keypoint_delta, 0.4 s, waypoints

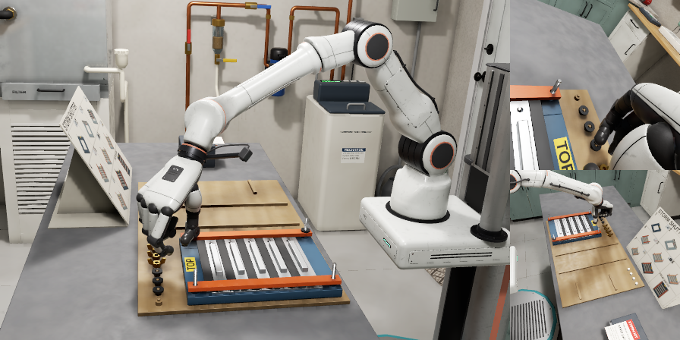R -136 589 1113, 2 100 1, -56 2 -83, 15, tips 24 41 155, 25 92 157, 9 62 105, -14 57 94, -30 56 85. Base. Camera 645, 2 34 94, 100 -5 0

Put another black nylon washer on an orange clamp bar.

R461511479495502494495500505t500499500i500499500m500500500r500500500l501500500 B500500500
